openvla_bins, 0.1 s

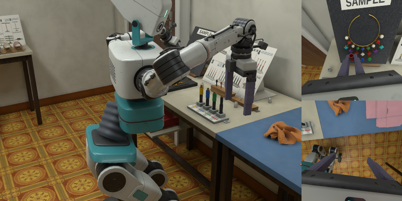R 298 11 1188, 2 92 39, 25 37 -90, 128. L 204 -310 2254, 58 46 67, 61 30 -73, 18. Base. Camera 718, -2 -92 -39

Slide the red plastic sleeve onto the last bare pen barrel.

128 128 128 128 128 128 255 131 132 109 128 140 132 0 128 128 128
